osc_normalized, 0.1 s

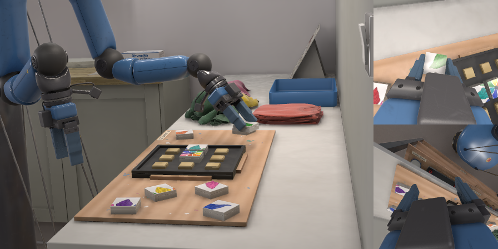R 282 -402 107, 10 0 -99, -67 74 -7, 94. L 638 40 85, 64 -28 -72, -41 -91 -1, 53. Base. Camera 842 -1639 459, -21 95 -22, 98 21 -5

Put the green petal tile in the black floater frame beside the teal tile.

[0.000, 0.000, 0.000, 0.000, 0.000, 0.000, -1.00, -0.021, -0.049, -0.004, 0.000, -0.003, -0.110, 0.07, 0.000, 0.000, 0.000]
